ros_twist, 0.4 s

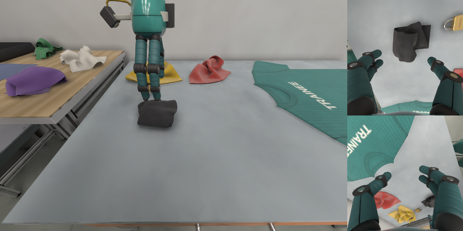R 411 -360 359, 0 1 -100, -82 58 1, 60, tips 0 -39 146, 12 38 147, -12 38 147. L 449 23 276, -6 0 -100, 99 -14 -6, 98, tips 0 58 146, 12 -57 147, -12 -57 147. Base. Head -3 43. Camera 191 -4 404, 73 -4 -68, -5 -100 0

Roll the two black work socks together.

right_twist: {linear: {x: 0.000, y: 0.000, z: 0.000}, angular: {x: 0.00, y: 0.00, z: 0.00}}
right_gripper: {position: 0.060}
right_thumb: {thumb_x: 0.000, thumb_y: 0.000, thumb_z: 0.000}
right_index: {index_x: 0.000, index_y: 0.000, index_z: 0.000}
right_middle: {middle_x: 0.000, middle_y: 0.000, middle_z: 0.000}
left_twist: {linear: {x: -0.026, y: 0.011, z: -0.020}, angular: {x: -0.02, y: -0.19, z: 0.00}}
left_gripper: {position: 0.072}
left_thumb: {thumb_x: 0.000, thumb_y: -0.036, thumb_z: 0.000}
left_index: {index_x: 0.000, index_y: 0.036, index_z: 0.000}
left_middle: {middle_x: 0.000, middle_y: 0.036, middle_z: 0.000}
cmd_vel: {linear: {x: 0.000, y: 0.000}, angular: {z: 0.000}}
head: {pan: 0.00, tilt: 0.00}
